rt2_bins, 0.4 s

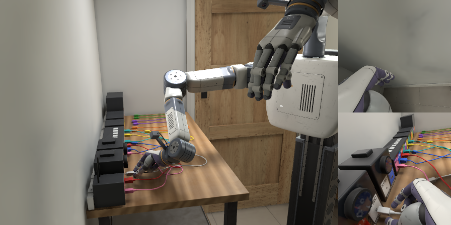R 603 -351 36, 63 -38 -67, -52 -86 0, 9, tips 15 30 125, 15 64 125, 7 44 74, -10 40 66, -21 39 60. L 601 170 433, 0 0 -100, -100 0 0, 96, tips 15 12 123, 21 -106 124, 4 -106 125, -13 -107 122, -28 -104 102. Base. Camera 1104 463 551, -61 -74 -29, -77 64 -2

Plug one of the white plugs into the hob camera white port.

0 127 128 128 128 127 128 234 128 130 128 128 126 128 128 128 128 128 128 128 128 128 128 128 128 128 128 128 128 0 128 128 128 128 128 128 128 128 128 128 128 128 128 128 128 128 128 128
